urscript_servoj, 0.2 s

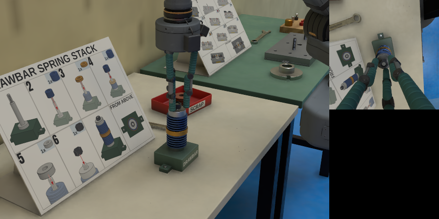R joints 45 -94 33 84 -20 74 -91, 440 200 161, 0 1 -100, -87 -49 0, 29. Torso joints 751. Camera -71 1151 631, 45 -79 -41, -87 -50 0
servoj([0.7841, -1.6377, 0.5762, 1.4625, -0.3559, 1.2953, -1.5922])
rq_move(198)
set_torso([0.751])

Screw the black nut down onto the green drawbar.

servoj([0.7574, -1.6108, 0.5605, 1.4941, -0.3469, 1.2698, -2.0724])
